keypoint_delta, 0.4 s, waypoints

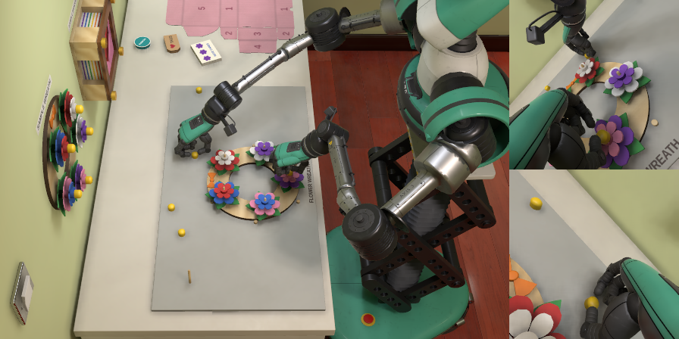R -137 1478 1277, 0 100 -1, -96 0 -27, 9, tips 18 30 106, 18 64 108, 6 44 74, -10 40 66, -22 39 59. L 123 1423 1177, 0 100 0, 97 0 -24, 4, tips 17 -33 105, 18 -60 107, 6 -43 74, -10 -40 65, -21 -39 59. Base. Camera 1491, 2 77 64, 100 -2 0

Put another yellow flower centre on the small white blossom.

R501502500496499499504499501t500499500i501496500m500500499r500500500l500500500 L440494462511500499487500502t500508501i499491501m500500500r499500500l500500500 B500500500
